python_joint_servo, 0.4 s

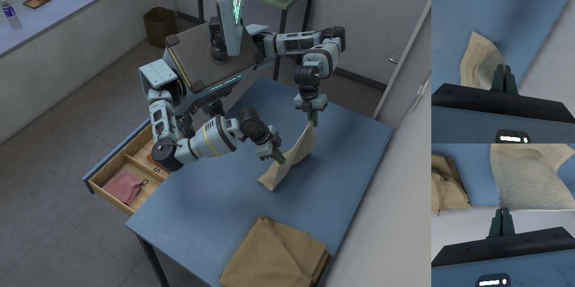R joints 120 28 -61 96 -106 85 -158, 616 -70 1009, 45 38 -81, -65 76 0, 2. L joints 145 39 -93 110 88 -91 3, 542 168 983, 37 6 -93, 85 38 37, 3. Torso joints 307. Base. Camera 1080 -635 1962, -53 34 -77, 56 83 -3
right.servo_j([2.087, 0.494, -1.056, 1.671, -1.846, 1.478, -2.751])
right.gripper.move(0.002)
left.servo_j([2.531, 0.674, -1.615, 1.913, 1.529, -1.581, 0.059])
left.gripper.move(0.003)
torso.move(0.307)
base.move(0.000, 0.000, 0.000)

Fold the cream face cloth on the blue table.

right.servo_j([2.049, 0.427, -1.109, 1.554, -1.934, 1.404, -2.753])
left.servo_j([2.447, 0.679, -1.649, 1.829, 1.442, -1.509, -0.019])
left.gripper.move(0.002)
